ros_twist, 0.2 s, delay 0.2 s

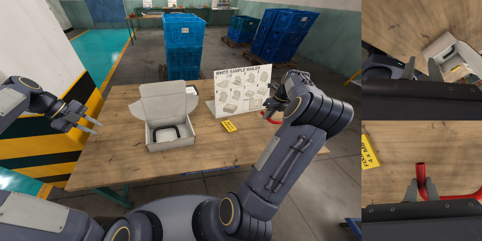R 458 -550 116, 0 0 -100, 9 -100 0, 19. L 418 298 200, 4 -50 -87, 75 -56 35, 27. Base. Camera 52 -11 592, 68 -9 -73, -13 -99 0

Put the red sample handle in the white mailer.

right_twist: {linear: {x: 0.005, y: 0.267, z: 0.011}, angular: {x: 0.00, y: 0.00, z: 0.00}}
right_gripper: {position: 0.000}
left_twist: {linear: {x: 0.000, y: 0.000, z: 0.000}, angular: {x: 0.00, y: 0.00, z: 0.00}}
left_gripper: {position: 0.027}
cmd_vel: {linear: {x: 0.000, y: 0.000}, angular: {z: 0.00}}
